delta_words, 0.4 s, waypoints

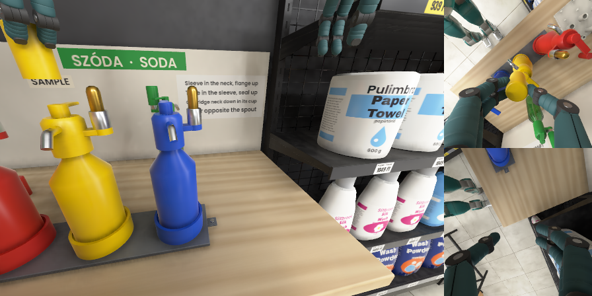R 190 -65 298, -1 100 0, 17 0 99, 59, tips 0 -39 145, 12 38 147, -12 37 147. L -230 -57 223, 0 100 -1, -85 0 52, 25, tips 0 21 144, 12 -21 146, -12 -21 146. Base. Camera 301, 0 37 93, 100 0 0

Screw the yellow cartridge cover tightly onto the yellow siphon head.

R right 0 open 1t500500500i500499500m500500500 L right 33 up 14 away 42 tipaway 1 ccw 13 close 15t500482493i500515495m500516494 B500500500
